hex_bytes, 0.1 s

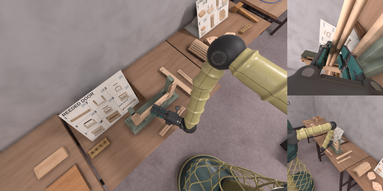R 45 826 251, -89 -1 46, -1 100 1, 31. Base. Camera 952, -3 92 39, 100 3 0

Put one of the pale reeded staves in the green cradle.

80084280E800800800FF4800800800
